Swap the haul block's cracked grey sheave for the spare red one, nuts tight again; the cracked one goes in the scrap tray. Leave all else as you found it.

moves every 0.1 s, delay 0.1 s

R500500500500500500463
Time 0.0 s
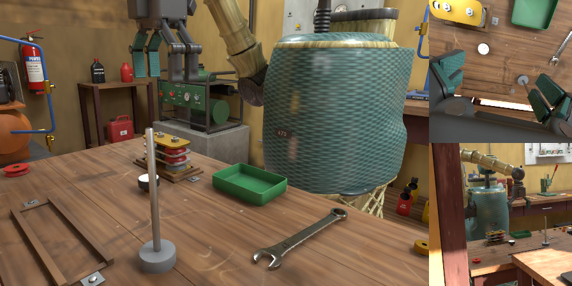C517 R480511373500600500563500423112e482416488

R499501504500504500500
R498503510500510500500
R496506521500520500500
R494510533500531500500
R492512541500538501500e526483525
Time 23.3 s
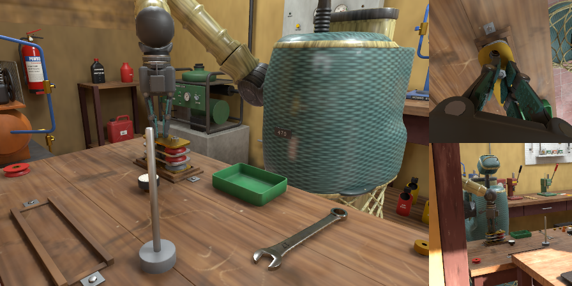C517 R468544418500600500593500537012e444442528

R500500501501445500500e478528505
R500500501500445500500
R500500501501445500500
R500501501501445500500e484523501
R500501501501446500500
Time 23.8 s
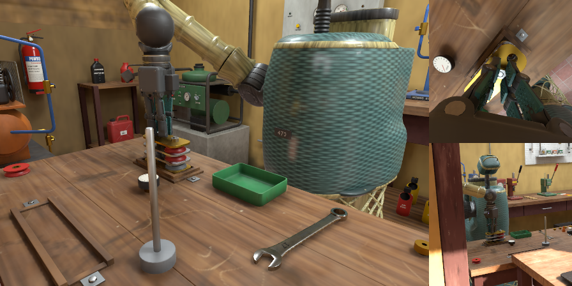C517 R468544418500600500524501597012e436453530

R500501501501447500500e486522500
R500501501501447500500
R500501501501447500500
R500501501501448500500e489519499
R500501501501448500500
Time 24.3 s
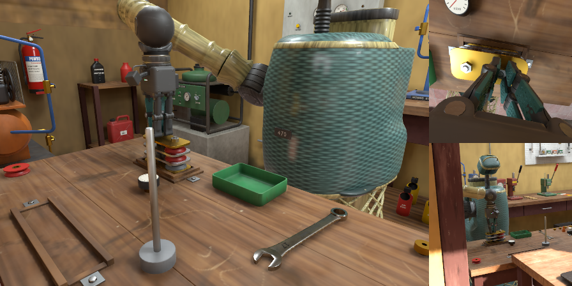C517 R468544418500600500424500565012e428467531

R500501501501448500500e491517499
R500499501501462500500
R500496501500482500500
R500495501500494500500
hold
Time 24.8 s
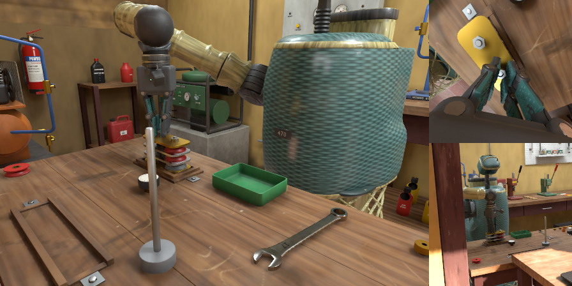C517 R468543418500600500400500505012e425472531

hold
hold
R500496500
R500493501501503501500
R497489505501514501500
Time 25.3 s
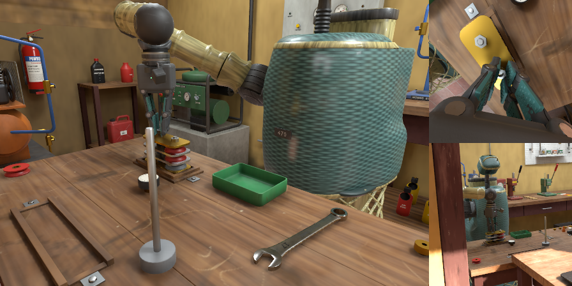C517 R468542418500600500400500504012e425472531

R493487510500527500500e505493515
R485491518499540500500e506496527
R478497526500550500500e508497535
R476499530500555500500e509498538
R476499530500555500500e510499537
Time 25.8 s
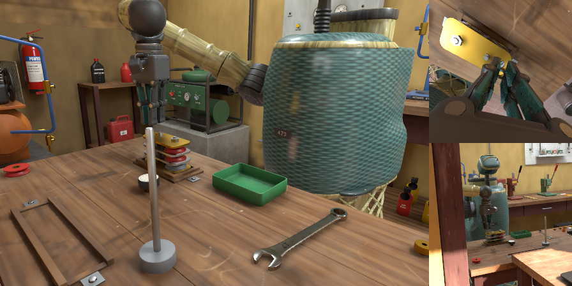C517 R461538426500600500419500558012e429469542

R476501529501555500500e510501535
R476504528501555500500e510503532
R481514522501554501500e507503524
R488525515501553501500e503502514
R494532507501552501500e501499504
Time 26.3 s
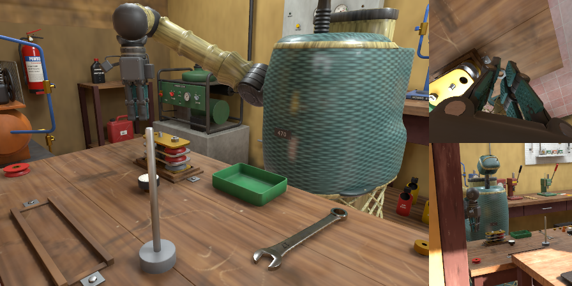C517 R448542442500600500520500598012e433471561

R498534502500551500500e500498497
R500534500500550500500e499497493
R501533500500549501500e498497491
R501528500500538501500
R500519500500520500500
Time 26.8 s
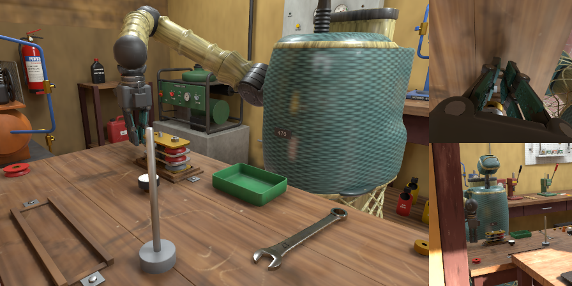C517 R447560443500600500591500542012e433469558

R500510500500507500500
hold
hold
R501501500500499500522
hold
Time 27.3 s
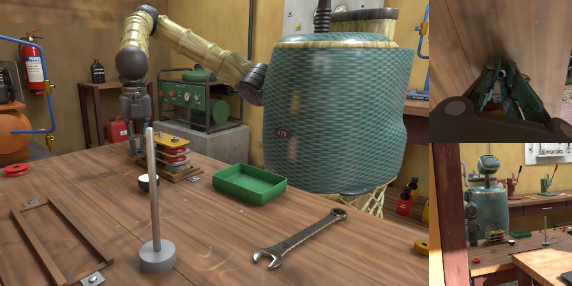C517 R447564444500600500595500532012e433469557

hold
R501502500500500500500
R501500500500502500500
R501493499500509500500
R500481499500520500500
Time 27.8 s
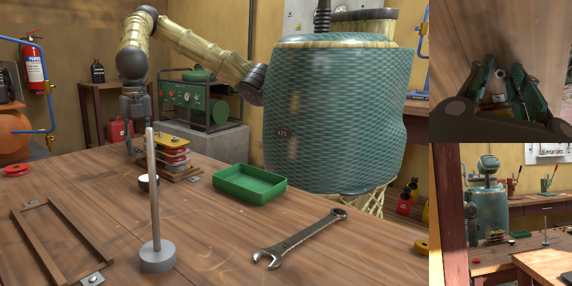C517 R447564444500600500595500531034e433469557

R500465499500534500500e512482506
R501455499500545500500e517475506
R504452496500550500500e521468501
R509456491501552500500e523464493
R517470481501550500500e522460477
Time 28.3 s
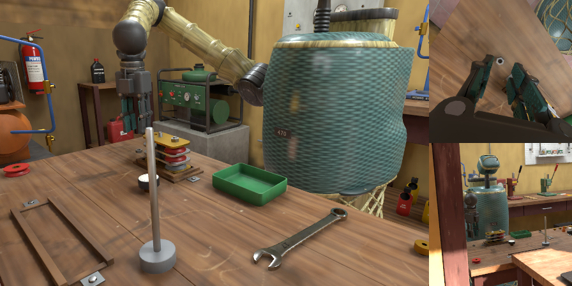C517 R447545443500600499594500465034e440458560

R525485471500548500500e522457463
R530494465500548500500e524456454
R531498464500549500500e528457450
R532499464500551500500e533458448
R533500463499552500500e539459446
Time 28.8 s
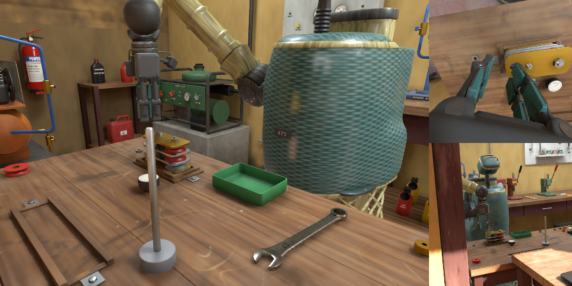C517 R461537428499600501527501404034e454434539

R533500463499551500500e544461446
R532500464499550500500e548466447
R524505472499541500500e540476457
R514510484499528500500
R505509494499515499500
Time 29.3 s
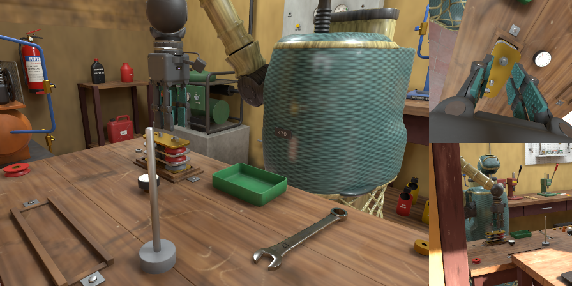C517 R477538409499600501440500420034e477415511

hold
R500500500
hold
R501500500500500500494
R500504501
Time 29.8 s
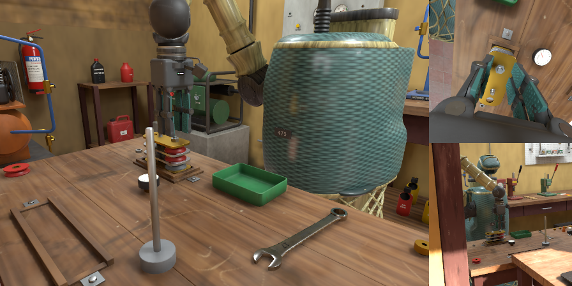C517 R479540408500600500430500429034e481414507

R500509501
R500511501500499500500
R500511500
R500507500
Re497502500
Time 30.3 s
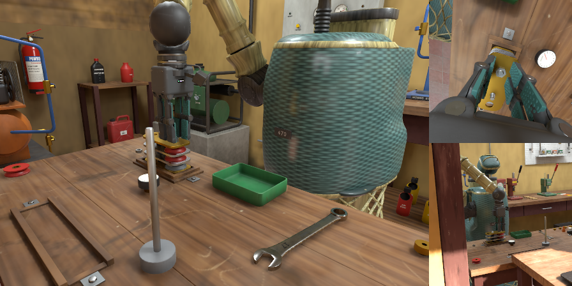C517 R478544408500600500430500429028e480414504

hold
R500500500500500500472
hold
hold
hold
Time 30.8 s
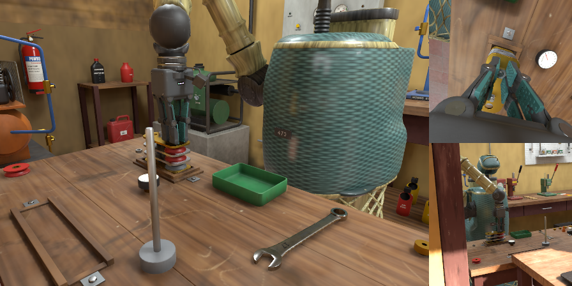C517 R478545408500600500430500429013e479415504

hold
hold
R500499500500489500500
R500500500500476500500e479511508
R500500500500466500500
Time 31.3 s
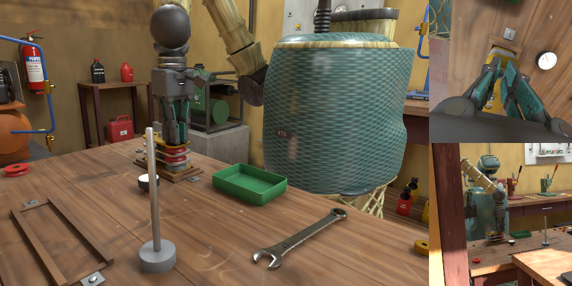C517 R479545408500600500434500424012e478415505

R500500500500459500500e465521512
R500500500500452500500
R500500500500450500500e461528513
R500500500500468500500
R500500500500489499500
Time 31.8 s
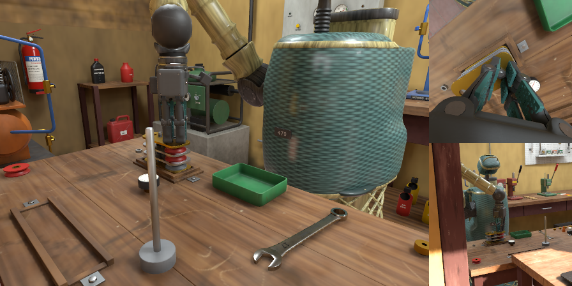C517 R479545408499600500505500400013e461426510

hold
hold
R500500500500478500500
R500500500500455500500e472525507
R499500501500447500500
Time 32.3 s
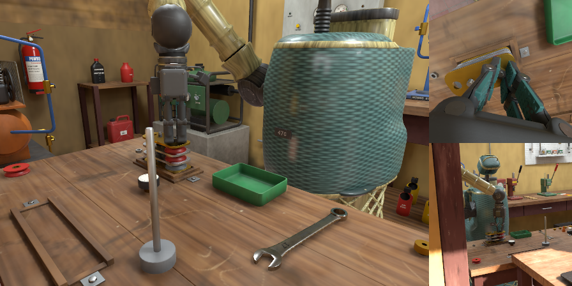C517 R479545408499600500528500404013e457430512

R500501501500447500500e470530506
R500501501501447500500
R499501501501447500500e476528503
R500501501501447500500
R500501501501447500500e479527502
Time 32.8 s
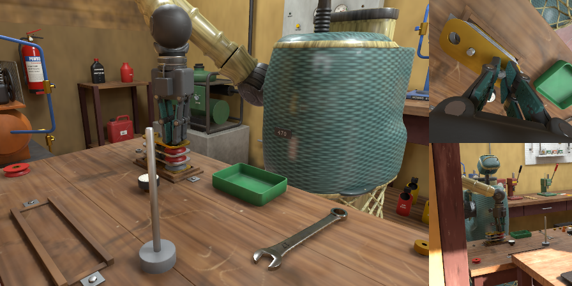C517 R478544408500600500596500473013e441445515

R500501501501446500500
R499501501501446500500e482526501
R499501501500447500500
R499501501501447500500e486523500
R500501501501446500500
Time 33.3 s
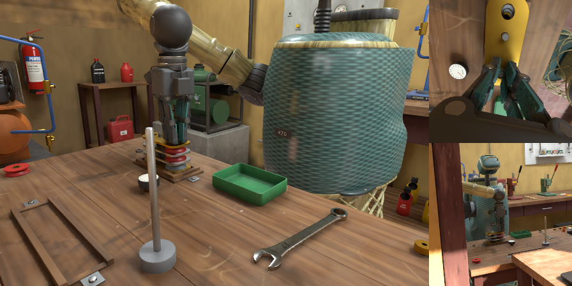C517 R478544408500600499567501574012e430462516

R500501501501447500500e488521499
R500501502501447500500
R500501501501446500500e489521498
R499501501501446500500
R499501501501447500500e491519498
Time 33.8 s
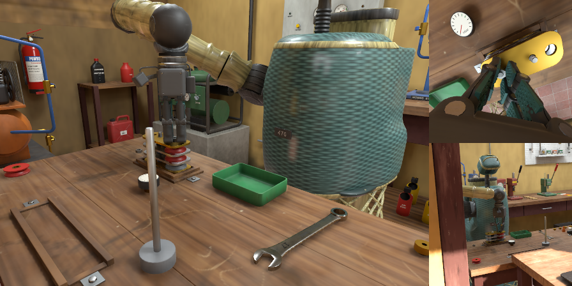C517 R478544408500600500472500596012e424473515

R500502502501447500500
R500501502501447500500e492518497
R500501502501448500500
R499502501501450500500e493517497
R499502501501465501500
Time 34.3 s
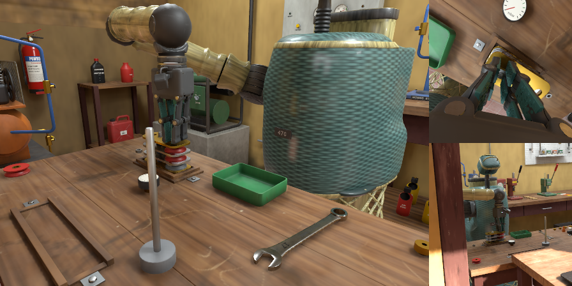C517 R478544408500600500404500528012e420482514

R499502501500482500513
R500502502500493500500
R500502502501498501500
R501500500
hold
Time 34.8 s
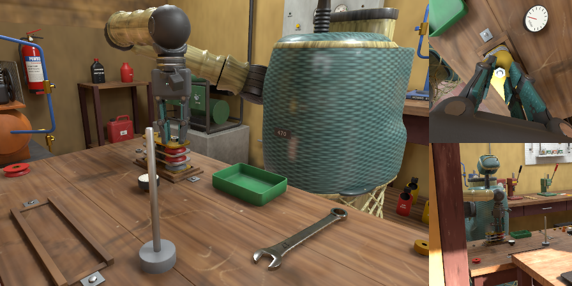C517 R478545409500600500400500503026e420483514

hold
hold
R500500500500522500500e502496501
R500500500500543500500
R501500500500551500500e506484502
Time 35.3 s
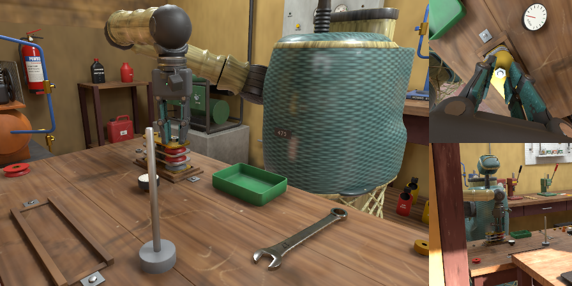C517 R478545409500600500401500516026e420482514

R500500499500552500500
R500500499500552500500e507483502
R500499500500551501500e507484502
R500499500500551501500
R501499500500552500500e509481502
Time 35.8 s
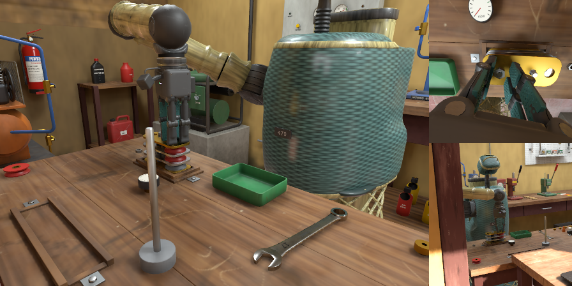C517 R478545409500600500457500590026e424473515

R501500499500552500500
R500500500500553500500e510481501
R500499500500554501500
R500500500500554500500e512479501
R501499499500554500500e512480501
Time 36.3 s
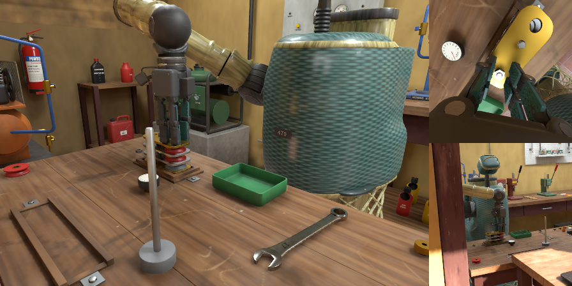C517 R478545409500600500553500585026e430462516

R500499499500554501500
R501499500500554501500e517476500
R501499500499554500500
R500500500499554500500e518476499
R500499500500554500500
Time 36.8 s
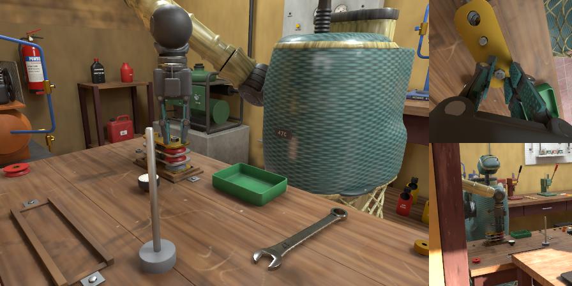C517 R478545408500600500600500498026e438449516

R501499499500554500500e523473495
R501499499500554500500
R500500500500554500500e527473494
R500499500500554500500
R501499499500554500500e533472492
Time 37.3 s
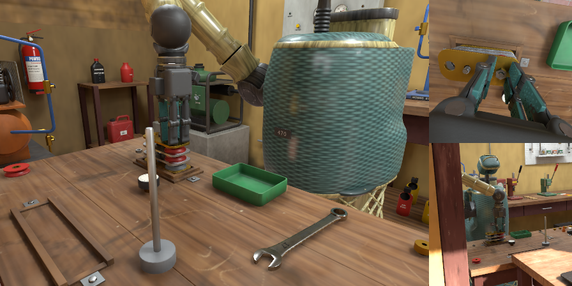C517 R478545408500600500541500409026e455431512

R501499499500554500500e535472490
R500499500500552500500e537472489
R500499500500550501474e538474488
R501500500500538501500
R500500500500519500500
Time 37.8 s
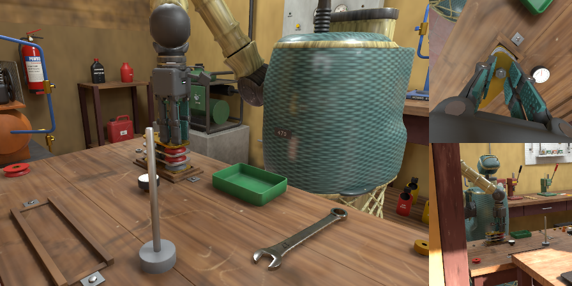C517 R478544408500600500448500415015e474418507

R500500500500506500500
hold
R500499500500500500500
hold
hold
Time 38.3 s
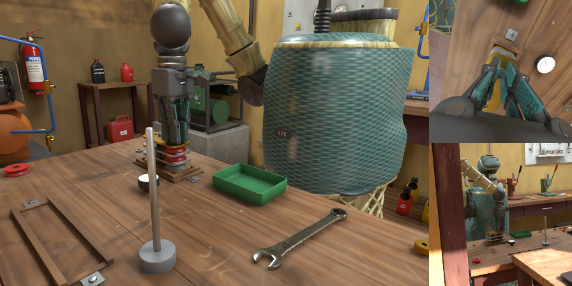C517 R478545408500600500439500421012e475417506

R500500500500486500500
R500500500500464500500e470518511
R500500500500451500500e459527514
R500500500500447500500
R500500500500447500500e462529511
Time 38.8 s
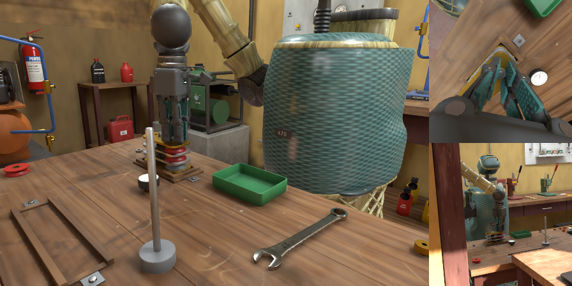C517 R478544408500600500489500401012e461426511

R500500500500447500500
R500500500501447500500e467530507
R501500501501446500500
R500500501500446499500e473530506
R500500501500447500500e475529504
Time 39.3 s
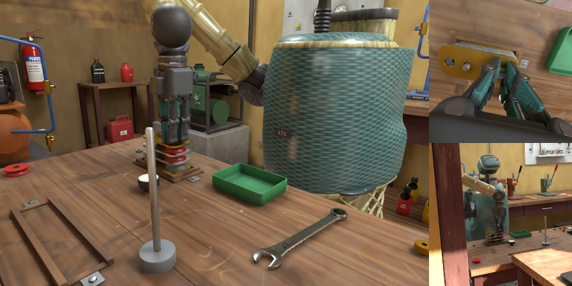C517 R478544408500600500579500439012e444442515

R500501501501447500500
R500501500501447500500e480526501
R500501501501447500500
R500501501501446500500e483525501
R500501501501446500500
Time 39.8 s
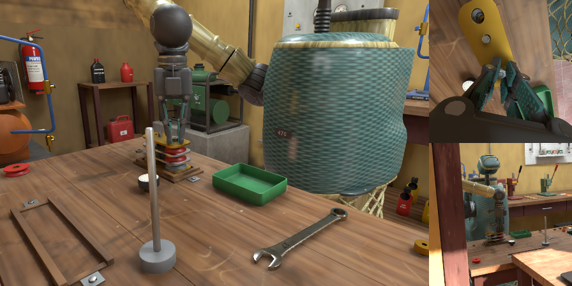C517 R478544408500600500597500525012e435453516

R500501501501447500500e485524499
R500501501501447500500
R500501501501447500500e488521499
R500501501501446500500
R500501501501446500500e489521497
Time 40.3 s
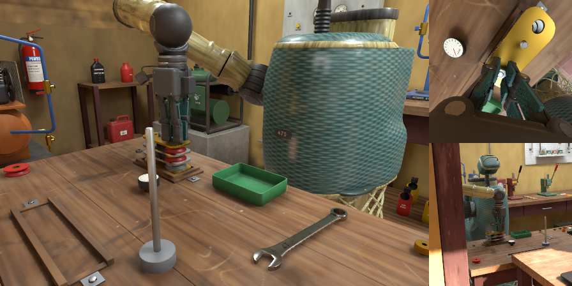C517 R478544408500600499520501598012e427468516

R500501501501447500500
R500501501501447500500e491519497
R500501501501446500500
R500501501501446500500e493518495
R500501501501447501500
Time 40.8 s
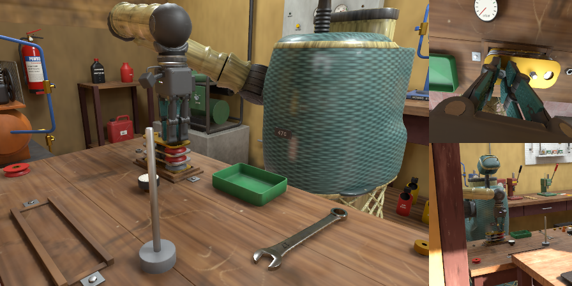C517 R478544408500600500427500569012e422479515

R500501501501447500500e493518496
R500501501501458500500
R500501501500476500514
R500501501500490501500
hold
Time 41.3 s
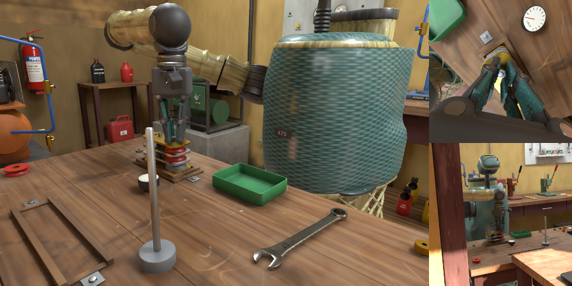C517 R478544408500600499400500505016e419484514

hold
R501500500501500500500
hold
hold
hold
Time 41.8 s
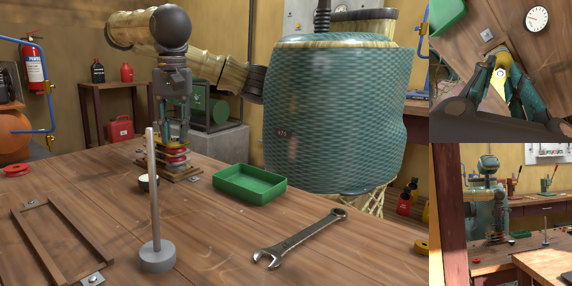C517 R478544409500600500400500503026e420484514

hold
R500500499500522500500e502495500
R500500499500543500500
R501499500500551500500e506485503
R501499500500552500500
R500500500500551500500e506484503
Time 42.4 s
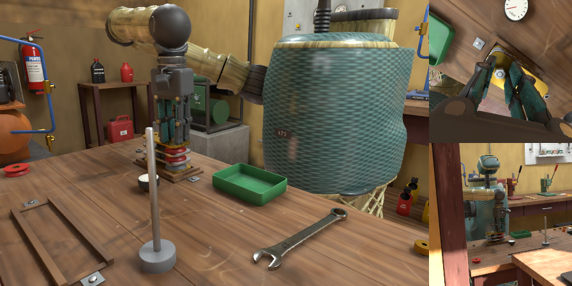C517 R478544408500600501420500560026e422478514

R500499500500551501500
R501500500500551501500e508482502
R501500500500552500500
R500499499499552500500e509483502
R500498500500551501500
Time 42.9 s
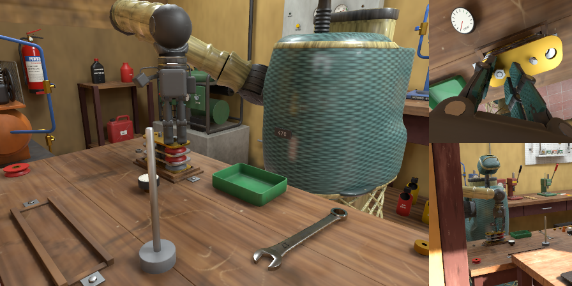C517 R478544408500600500505500600026e427468516

R500500500500551500500e510481501
R500500499500551500500e510482501
R500500500500551500500
R501499500500552501500e514478500
R501498500500552501500
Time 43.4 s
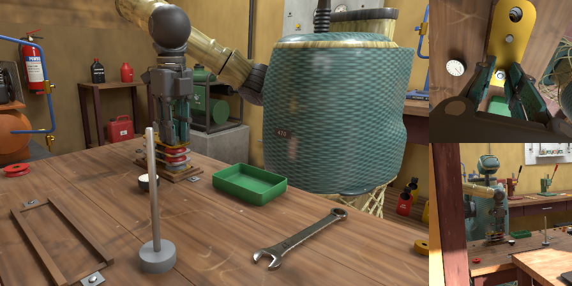C517 R478544408500600500580500560026e432459516

R500500500500551500500e515478500
R500500499500551500500
R501499499500552500500e518476498
R501498500500551500500
R500499500500551500500e522475498
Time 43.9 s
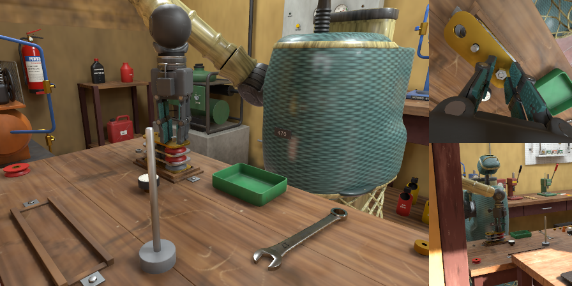C517 R478544408500600500594500467026e441446515

R500500500500549500500e523476497
R501500499500545501474e522477496
R500499500500529501500
R500499500500512500500
R500500500500504500500
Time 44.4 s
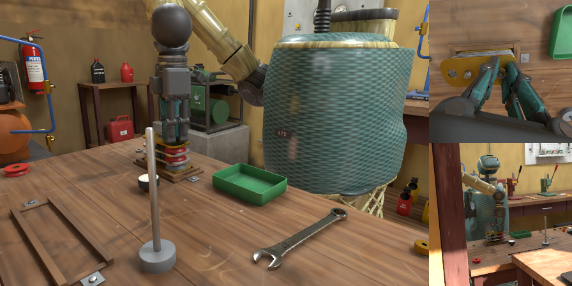C517 R479544408500600500541501409013e452434513

hold
hold
hold
hold
R500500500500478500500
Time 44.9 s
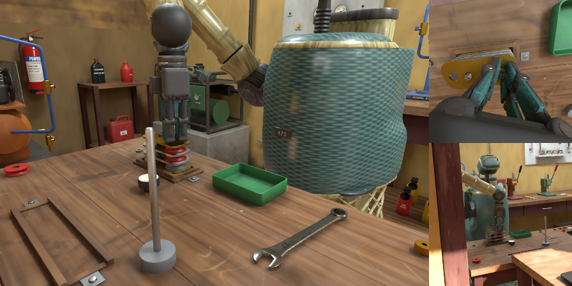C517 R478544408500600500537500407012e453433513

R500500500500457500500e476523506
R499500501500450500500
R500500500500449500500e475527504
R500500500500449500500
R500500500500450500500e479526503
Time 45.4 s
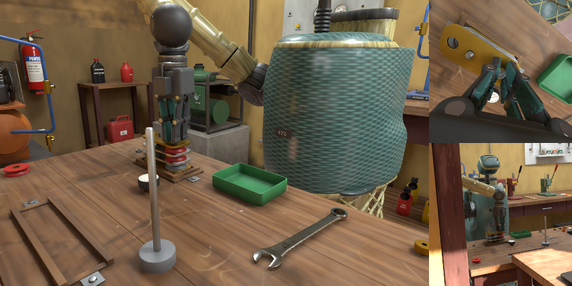C517 R478544408500600500596500471012e440446515

R500500501500450500500
R500500501501449500500e483524501
R500500501501449500500
R500501501500449500500e486523500
R500501501500450500500
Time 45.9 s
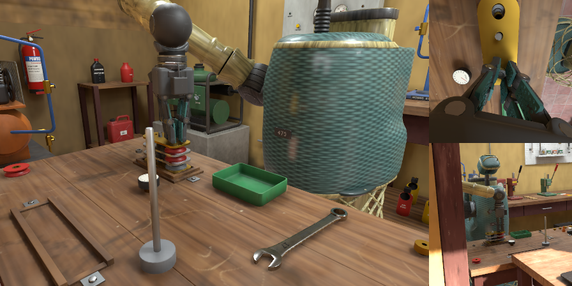C517 R478544408500600500584500554012e433457516

R500501501501450500500e487522499
R500501501501449500500
R500501501501449500500e489520498
R500501501501449500500
R500501501501450500500e490520498
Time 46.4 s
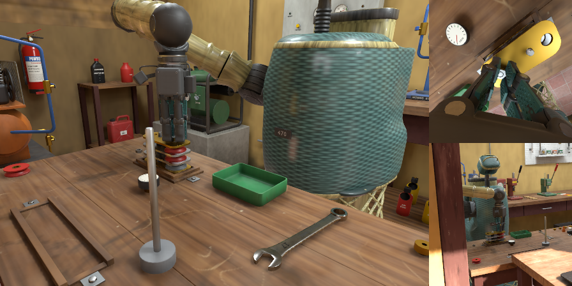C517 R478544408500600500503500600012e426468515

R500501501501450500500
R500501501501449500500e492518498
R500501501501449500500
R500501501501450500500e493517497
R500501501501450500500
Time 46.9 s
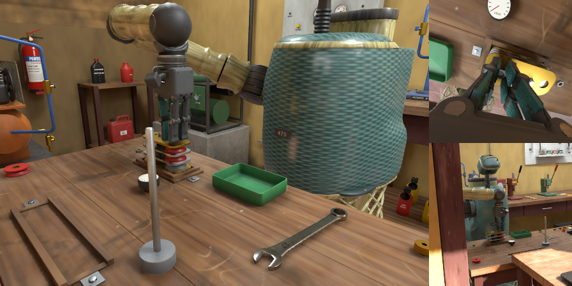C517 R478544408500600500415500552012e421480514

R500501501501452500500e494515497
R500501501501467500500
R500501501501483500514
R500501501500493500500
hold
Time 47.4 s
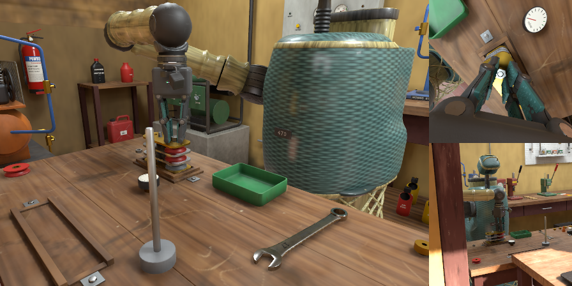C517 R478544408500600500400500503026e419484513

hold
hold
hold
hold
R500500500500522500500e502495500
R500500500500543500500
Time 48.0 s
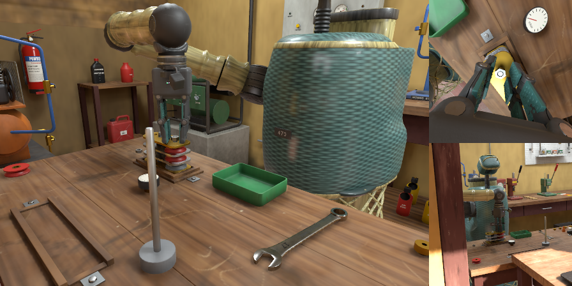C517 R478544408500600500400500507026e420484514

R501499500500550500500e507484500
R501499500500550500500
R500500500500551500500e507484501
R500499500500551500500
R500500500500551500500e508484501
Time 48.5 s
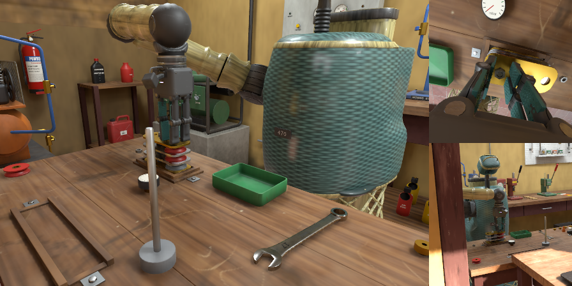C517 R478544408500600500439500580026e422476515

R501500500500550501500
R501499499500550501500e509482501
R501499499500551500500
R500500500500551500500e509482502
R499499500500550500500
